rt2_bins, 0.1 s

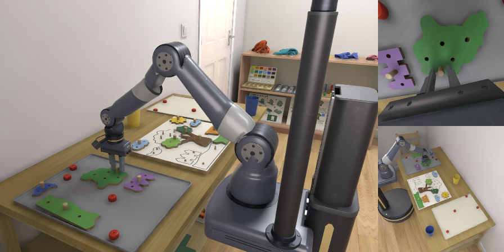R 594 11 851, 0 0 -100, 100 9 0, 29. Base. Camera -75 774 1449, 39 -83 -39, -90 -43 1

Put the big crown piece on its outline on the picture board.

0 128 128 128 128 128 128 254 128 128 128
